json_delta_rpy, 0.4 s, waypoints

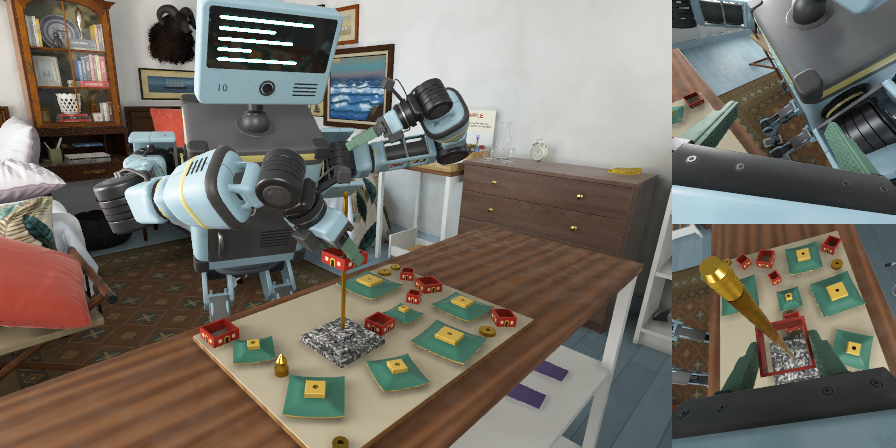R 552 71 200, -25 62 -75, 93 37 -1, 59. L 269 212 371, -44 -75 -50, -87 50 1, 110. Base. Camera 1223 -213 477, -89 35 -29, 37 93 2

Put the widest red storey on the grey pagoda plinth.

{"right": {"position": {"x": -1.0, "y": -0.2, "z": -96.2}, "grip": 0.48}, "left": {"position": {"x": -0.1, "y": -0.2, "z": 0.6}, "rotation": {"roll": -0.6, "pitch": 0.3, "yaw": 0.2}}, "base": {"forward": 0.0, "left": -0.1, "turn_left": 0.0}}
